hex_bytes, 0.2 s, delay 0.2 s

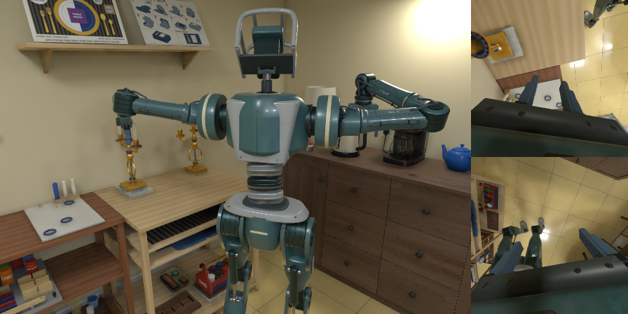R 510 286 1283, 0 100 0, 95 0 -31, 110. L -507 345 1451, 0 100 1, 26 1 -97, 42. Base. Camera 696, 0 28 96, 100 2 0

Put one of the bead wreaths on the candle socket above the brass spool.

8008008008008008000008008008008008008009EB7B688883F
